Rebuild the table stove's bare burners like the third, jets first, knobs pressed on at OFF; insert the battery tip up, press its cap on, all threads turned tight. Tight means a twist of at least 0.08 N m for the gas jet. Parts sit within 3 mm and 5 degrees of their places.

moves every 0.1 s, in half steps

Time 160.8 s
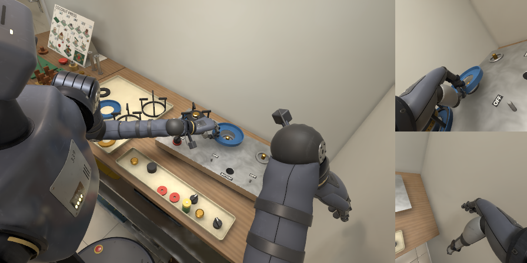C545 R562609312500600500600500506096t515488623i521606624m504606625r487607622l472604602e511600246 L531688434546586523424552461000t515458622i524445625m507445625r490457556l478458551e409669413

hold
hold
hold
hold
L501500498506500495500
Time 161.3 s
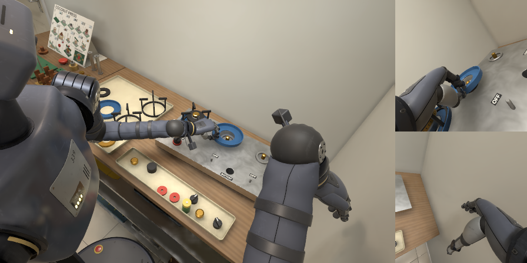C545 R562609313500600500600500506096t515488623i521606624m504606625r487607622l472604602e511600246 L531689434547585524424553461000t515458622i524445625m507445625r490457556l478458551e409669413

L504502498510500490500
L504506498508500493500
L501510498502500497500
L501518498
L500526500
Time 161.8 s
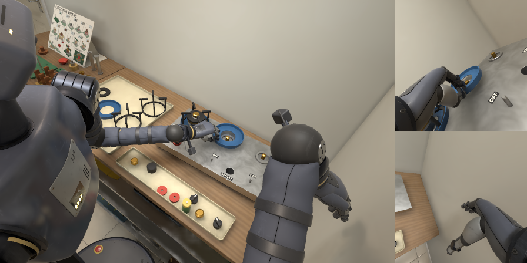C545 R562609313500600500600500506096t515488623i521606624m504606625r487607622l472604602e511600246 L532693434550582527426557463000t515458622i524445625m507445625r490457556l478458551e409671407

L500528500501500498500
L498528499t506465480m497526480
L498520499
L500510500
hold
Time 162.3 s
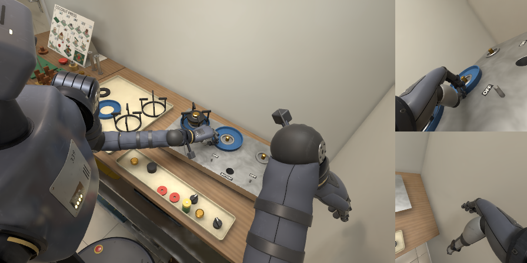C545 R562609312500600500600500506096t515488623i521606624m504606625r487607622l472604602e511600246 L532698434550582528427557463000t515458622i524446625m507446624r490457556l478458551e409673403

hold
hold
L498484499
L498466499
L500458500e498488529
L500466500e500490526
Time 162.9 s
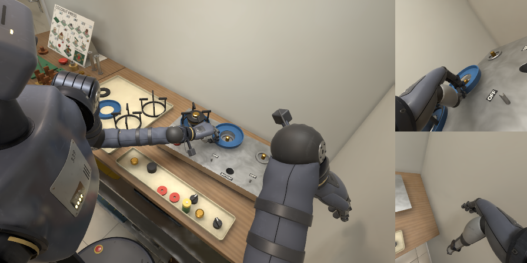C545 R562609313500600500600500506096t515488623i521606624m504606625r487607622l472604602e511600246 L532693434550582528427557463000t515459623i524446625m506446624r490457556l478458551e409671407

L500480500e500496513
Le500498503
hold
hold
hold
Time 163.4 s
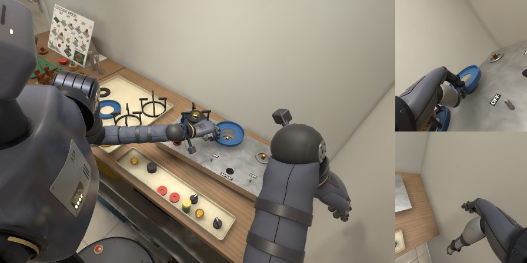C545 R562609313500600500600500506096t515488623i521606624m504606625r487607622l472604602e511600246 L532690434550582528427557463000t515459623i524446625m506446624r490457556l478458551e409671409

hold
L501506498495500506500
L504514498490500513500
L503518500494500511500
L500518500
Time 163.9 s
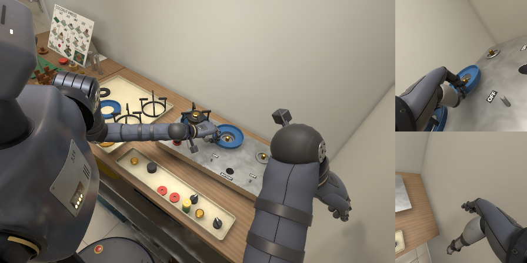C545 R562609313500600500600500506096t515488623i521606624m504606625r487607622l472604602e511600246 L532694433544586524423550461000t515459623i524446625m506446624r490457556l478458551e411669412

L500510500
hold
hold
hold
hold
L500500500498500499500
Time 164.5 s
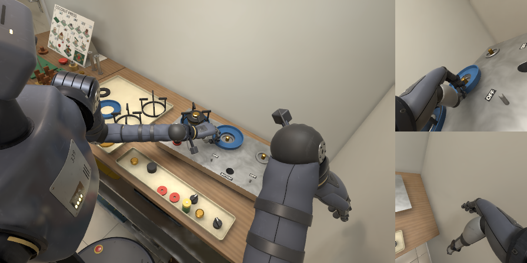C545 R562609313500600500600500506096t515488623i521606624m504606625r487607622l472604602e511600246 L532695433544586524423550461000t515459623i524446625m506446624r490457556l478458551e411670412

L501504498
L500510497498500499500
L500514497
L500512500
L500508500
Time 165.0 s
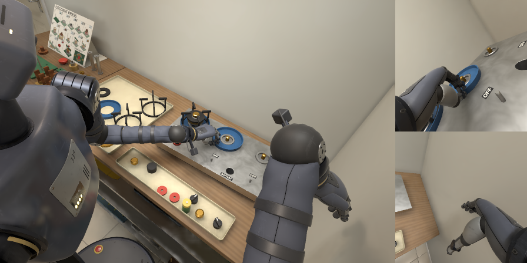C545 R562609313500600500600500506096t515488623i521606624m504606625r487607622l472604602e511600246 L533698433545587523423550460000t515459623i524446625m506446624r490457556l478458551e411670410

hold
hold
Lt505465480m497526479
hold
hold
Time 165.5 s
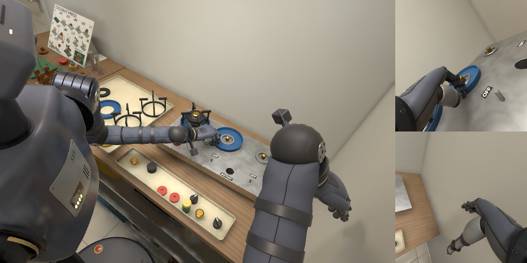C545 R562609313500600500600500506096t515488623i521606624m504606625r487607622l472604602e511600246 L533698433545586523423550460000t515459623i524446625m506446624r490457556l478458551e411670410

Lt502481492i497513495m499514491
Lt501500500i500501500m500500501
Lt500501500i500499500m501499500
L499502502t501503500i500498500m503498500
Lt500504500i500497499m501497499
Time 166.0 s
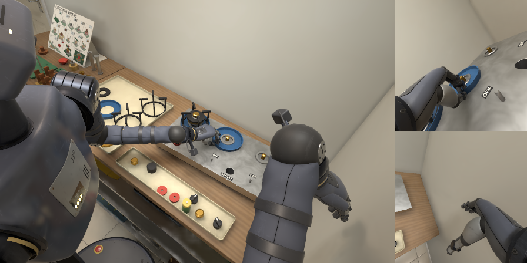C545 R562609312500600500600500506096t515488623i521606624m504606625r487607622l472604602e511600246 L532698433545586523423550460003t515460623i524443626m506443625r490457556l478458551e411670410

Lt500504500
Lt500505500i500498499
Lt500505501i500499500
Lt500505501
Lt500505502
Lt500506502
hold
Lt500507502
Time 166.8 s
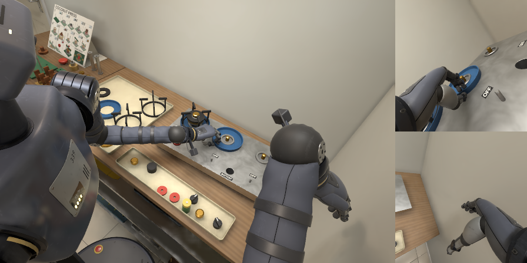C545 R562609312500600500600500506096t515488623i521606624m504606625r487607622l472604602e511600246 L532698433545586523423551460007t515462622i524440625m506441624r490457556l478458551e411671410

L500488500t500509502i500499500m500499500r500500503l500501504
L500462500t499510503m500498501r500501503l500501503
L499426502t499505502r500502507l501502505
L497396508499496502500t500499500r500501504l500500503
L482394527498486503500t500496500m500499500r500500504l500499503
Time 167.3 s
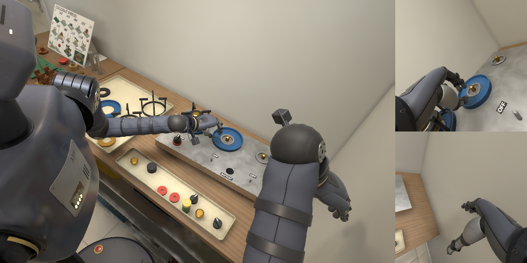C545 R562609313500600500600500506096t515488623i521606624m504606625r487607622l472604602e511600246 L531680435544587524424550458016t515470625i524439625m506439625r490459562l478460556e412667416

L459414554495472506500r500500502l500500502e505484529
L439442576494462508500r500500502e495488519
L424466585494460508500r500500502
L413482584494464508500l501500501
L405492581495466506500r500501501
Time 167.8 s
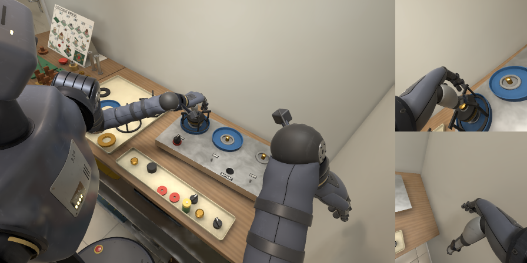C545 R562609313500600500600500506096t515488623i521606624m504606625r487607622l472604602e511601246 L511668456529591530439542432014t515468625i524439625m506439625r490459565l479460558e408664421

L399500576495468506500r500501501
L395504571495470506500l500501501e441488488
L393506564495472504500e438486482
L389508559495474504500e438488475
L387510552495474504500e440490469
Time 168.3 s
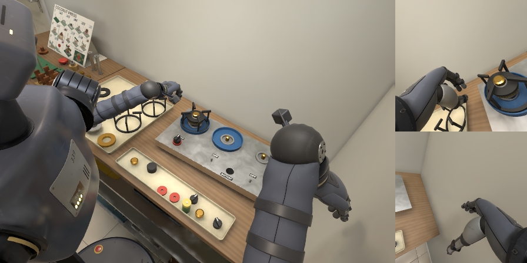C545 R562609313500600500600500506096t515488623i521606624m504606625r487607622l472604602e511601246 L485669473518593531456536418014t515468625i524439625m506439625r490460566l479461559e392661416

L386512546495474504500e444488464
L384512539495474504500e445488460
L380514534495476504500e446488456
L380518528495476504500e448486453
L380520521495474504500e453486449
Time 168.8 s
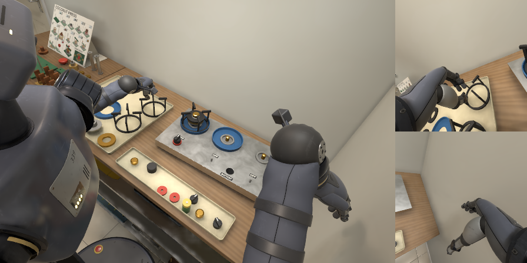C545 R562609313500600500600500506096t515488623i521606624m504606625r487607622l472604602e511601246 L448674484507596529478530407014t515468625i524439625m506439625r490460566l478461559e376658405

L379522516494474501500e457486447
L380524508494474501500e460486444
L380528501493472502500e467488442
L382532495493472502500e475490440
L383542488493470500500e482494438
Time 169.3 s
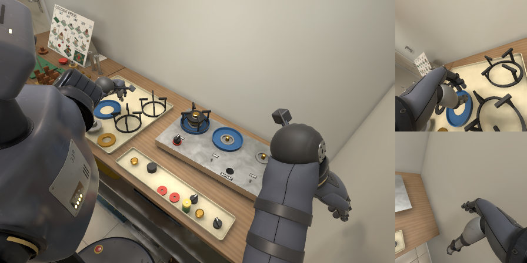C545 R562609313500600500600500506096t515488623i521606624m504606625r487607622l472604602e511600246 L415682485500597523503523403014t515468625i524439625m506439625r490460566l478461559e366654389

L388550482493468500500e489500439
L403558478493470500500
L425566480493476500500
L451566485496482499500
L478554493e509508485
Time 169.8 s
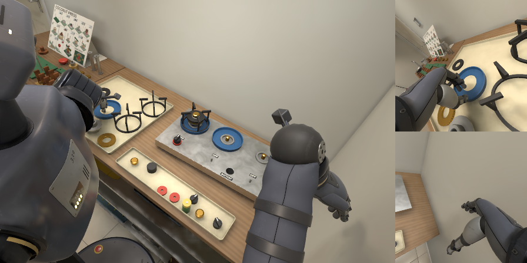C545 R562609312500600500600500506096t515488623i521606624m504606625r487607622l472604602e511600246 L394699480496598517525518405014t515468625i524439625m506439625r490460566l478461559e367656375

L495536496e498498499
hold
L500502500
hold
hold
L506512502499500502500
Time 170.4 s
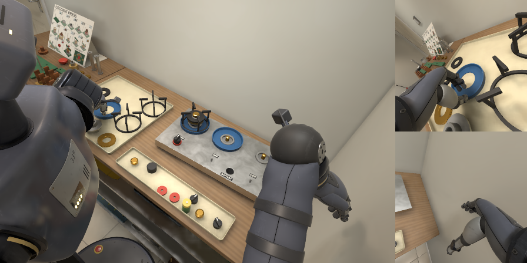C545 R562609312500600500600500506096t515488623i521606624m504606625r487607622l472604602e511600246 L393702480496598517525518405014t515468625i524439625m506439625r490460566l478461559e366656375

L510524503
L509532502
L502534501502500501500
L500534500
L500528497
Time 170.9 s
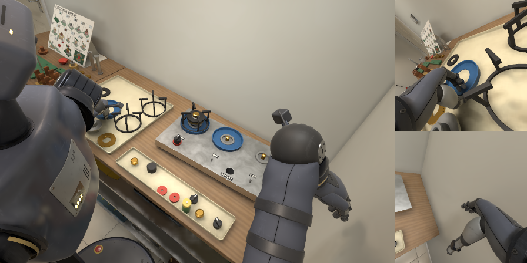C545 R562609313500600500600500506096t515488623i521606624m504606625r487607622l472604602e511600246 L395710480495598517525518405014t515468625i524439625m506439625r490460566l478461559e370659375

L501514498
L500504500
Lt500501500
hold
Lt500502500
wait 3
Lt500497500i500505500m500505500
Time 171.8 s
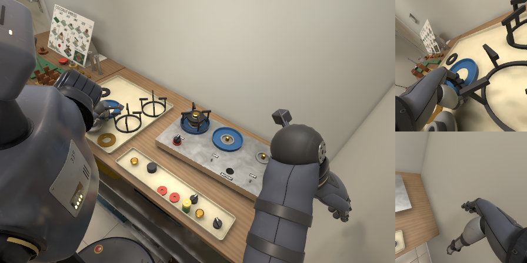C545 R562609312500600500600500506096t515488623i521606624m504606625r487607622l472604602e511601246 L395712480495598518525518405013t515467624i524439625m506439625r490460566l478461559e371660375

Lt500496500
Li500505500m500505500
Lt500497500i499500500m500505500
Lt500497500i500499500m500505500
Lt500497500m500505500
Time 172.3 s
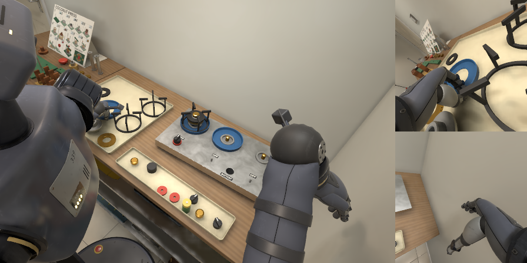C545 R562609312500600500600500506096t515488623i521606624m504606625r487607622l472604602e511600246 L395712480495598518525518405004t515463624i524443625m506446626r490460566l478461559e371660375

Lt501490496i499507498m500504497r500500499
Lt504472487i497516494m499512492r500500497l501499498
Lt506459474i495522489m498519486
Lt507458473i495521489m497521487r500500497l501500497
Li495522489m497521487r500500497l500500498
Lr500500497l500500498
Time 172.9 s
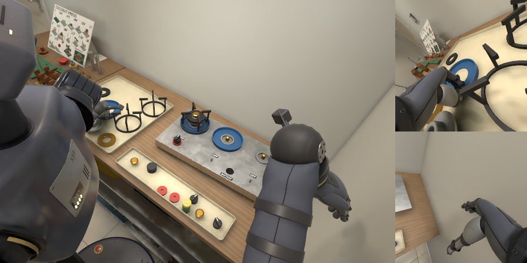C545 R562609312500600500600500506096t515488623i521606624m504606625r487607622l472604602e511600246 L395712480495598518525518405000t515459623i523447625m507447624r490460562l479460556e371660374

Lr500500497l500500498
Lt507459473i496522488r500500497l500499498
hold
L500494500503500502500r500499498l500499498e493494500
L501482498510500503500e486488492
L500468497521500506500e487488480
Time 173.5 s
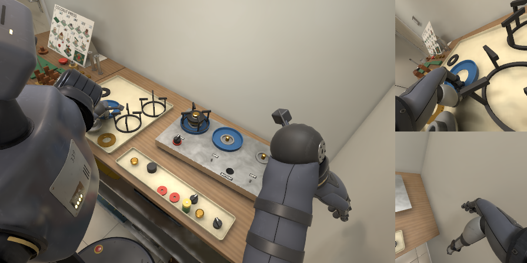C545 R562609313500600500600500506096t515488623i521606624m504606625r487607622l472604602e511600246 L395711480494598520525521405000t515459623i523447625m507447624r491460558l479459553e370659374

L499456494530500508500r499499499l500499498e494492468
L502446494534500508500e496494462
L502444494535500510500t507461475m497523485r499499499e497492465
L508436499530504508500e476474489
L521424506518510503500e443444524
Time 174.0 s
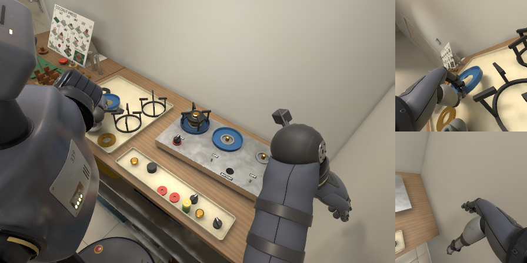C545 R562609312500600500600500506096t515488623i521606624m504606625r487607622l472604602e511600246 L396695480487587548521550416000t515458622i523446625m507446626r490458556l478458551e366655366

L540424513507518500500i495523487m497524483r500498499e437434552
L561434516502526501500
L576448516500528500500
L585456515500528500500
L590464514500526500500e495488562
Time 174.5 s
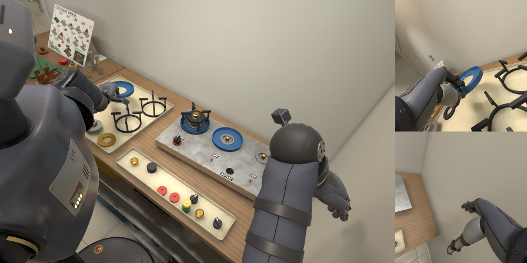C545 R562609313500600500600500506096t515488623i521606624m504606625r487607622l472604602e511600246 L413679484499585552502552415000t515457622i523446625m507446626r490457556l478458551e356643381

L591470510500526500500e503492565
L592476505500524500500e511500561
L594480502501522498500t507462476i495524487e526522548
L595482498501522498500e546548528
L595482495501522498500e550550526
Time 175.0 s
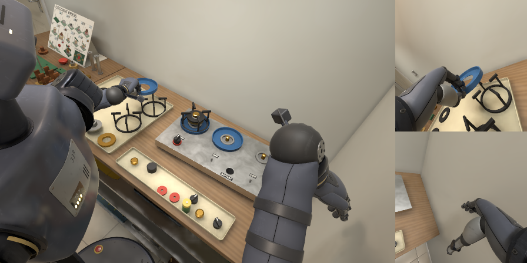C545 R562609313500600500600500506096t515488623i521606624m504606625r487607622l472604602e511600246 L440672485510585551483552416000t514458622i523446625m507446626r490457556l478458551e362648396

L597482492501520498500e544530541
L595486488500520500500e540516553
L594490486500520500500e540512553
L592490482501518498500e542512550
L593490478501518498500t507463477m497525482
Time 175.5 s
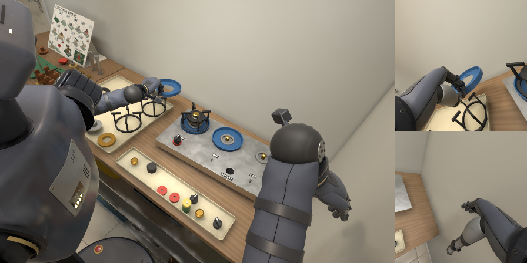C545 R562609313500600500600500506096t515488623i521606624m504606625r487607622l472604602e511600246 L466669482520585548468552421000t514457622i523446625m507446626r490457556l478458551e374653409

L594492474500520500500
L593492471500520500500e551510545
L592492470501518498500e553508543
L591492467501518498500e555508540
L589494463500520500500e557506534
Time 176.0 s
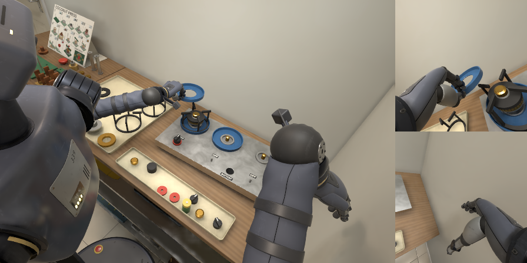C545 R562609313500600500600500506096t515488623i521606624m504606625r487607622l472604602e511601246 L493667474528585544454552428000t514458622i523446625m507446626r490457556l478458551e389656421

L587496459500520500500e558506530
L586496457501520498500e559504528
L586496457501520498500e559504525
L584496453500520500500e563504520
L583498451498520499500e561504516
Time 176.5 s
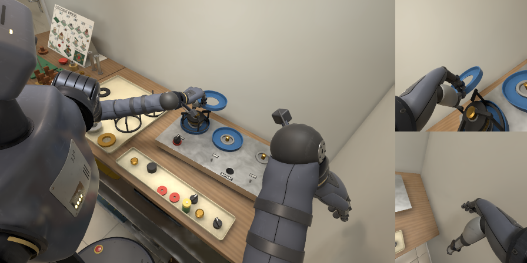C545 R562609313500600500600500506096t515488623i521606624m504606625r487607622l472604602e511600246 L517667461535585539441552438000t514458622i523446625m507446626r490457556l478458551e406658428

L582500449500522497500
L580502445501522498500
L577502443500524500500t507464478m497525481
L576504440498524499500
L575506442500524497500
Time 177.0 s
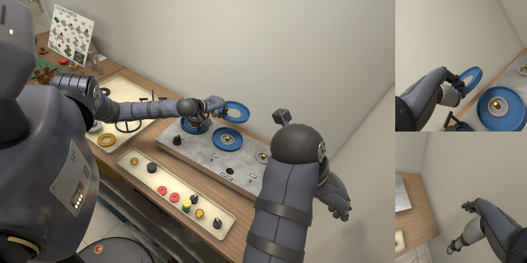C545 R562609313500600500600500506096t515488623i521606624m504606625r487607622l472604602e511600246 L540668446543585530430552451000t515458622i523446625m507446625r490457556l478458551e424659430

L573510438501526498500
L570512435500528500500e550496501
L566518434498530499500e546494500
L563526435498532499500e542494497
L557536436498534499500
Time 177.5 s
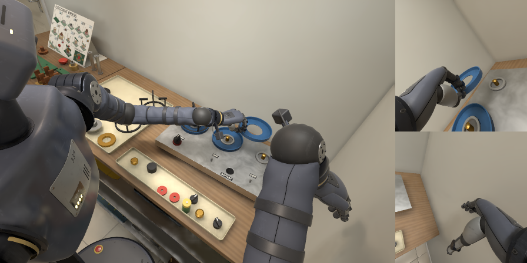C545 R562609313500600500600500506096t515488623i521606624m504606625r487607622l472604602e511600246 L559672428549585518419552472000t515458622i523446625m506446625r490457556l478458551e438658429

L549546439500534497500
L538554451500528497500
L523558467498518499500
L509550482498508499500
L502538491
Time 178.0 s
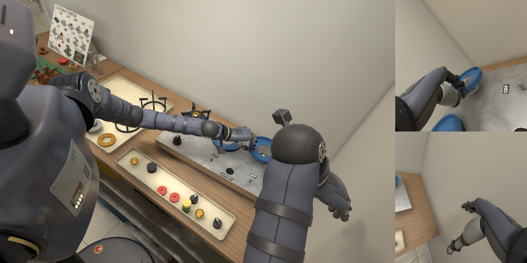C545 R563609313500600500600500506096t515488623i521606624m504606625r487607622l472604602e511600246 L569687416552585507415552489000t515458622i523446625m506446625r490457556l478458551e444659426

L498524499t507464479i495525486m498526481
hold
hold
hold
hold
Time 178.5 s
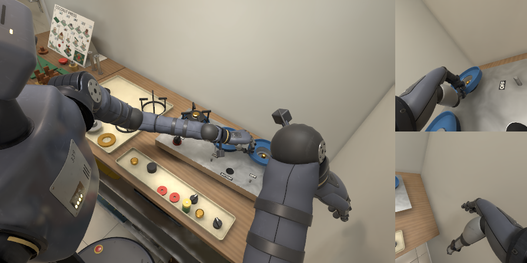C545 R562609313500600500600500506096t515488623i521606624m504606625r487607622l472604602e511600246 L568690416552585507416552489000t514458623i523446625m506446625r490457556l478458551e444660424

L502506494503500492500
L503516490504500488500
L502522491503500492500
L501518498
L498512499
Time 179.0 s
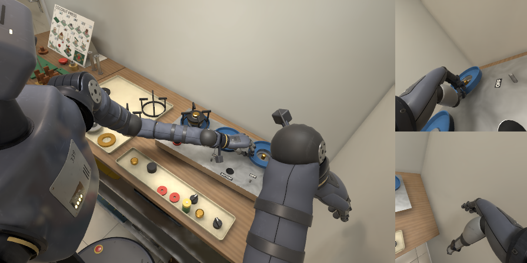C545 R562609312500600500600500506096t515488623i521606624m504606625r487607622l472604602e511600246 L569694415556582508418557490000t514458623i523446625m506447625r490457556l478458551e443664419

hold
hold
hold
hold
L502502501
